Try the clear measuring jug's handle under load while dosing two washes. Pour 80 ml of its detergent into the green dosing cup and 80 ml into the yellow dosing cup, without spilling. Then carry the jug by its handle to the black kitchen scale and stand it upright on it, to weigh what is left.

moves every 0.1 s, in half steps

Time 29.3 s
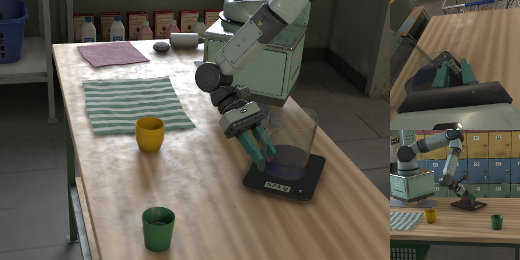C528 R551682564554558439421509439030e567582602

hold
R497496504
R491492509
R481480520
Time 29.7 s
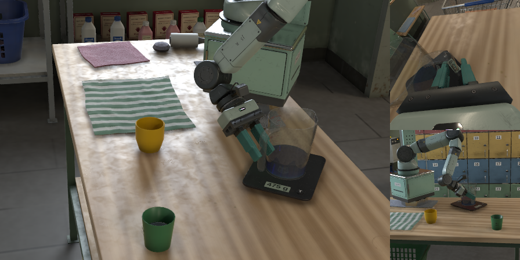C528 R549680565554558439421509439030e567581602

R471466530500500500510
R460446531
R456428524500500500526e479450516
R459418514e485442522
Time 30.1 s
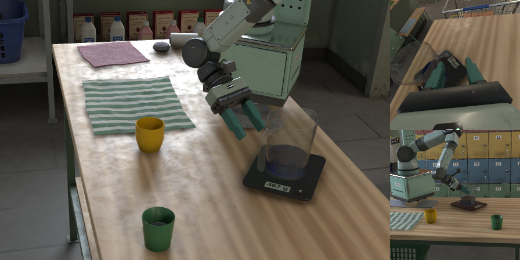C528 R541667571554558439421509439056e563573605

R463414503500500500510e486436528
R474432499
R486462499
R493484499
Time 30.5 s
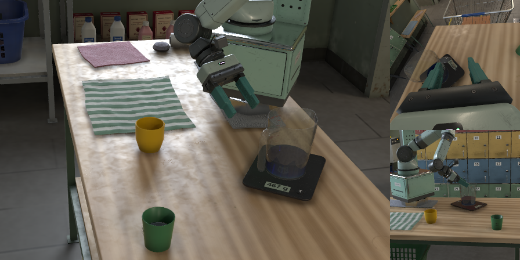C528 R536655571554558439421509439060e561562610

hold
hold
hold
hold
